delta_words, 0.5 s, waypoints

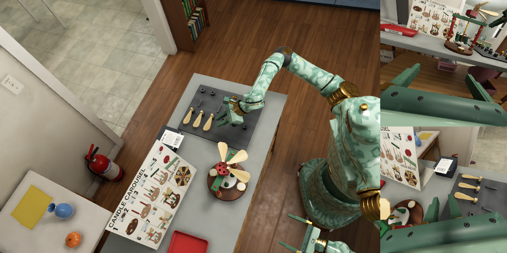R -84 1066 572, -77 64 -6, -12 -4 99, 23. L 165 1246 111, -87 17 46, 46 -3 89, 110. Base. Camera 1263, -18 87 46, 98 20 0

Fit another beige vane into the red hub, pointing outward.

R left 29 down 96 away 114 tipaway 1 cw 32 tipright 2 L right 0 B500500500
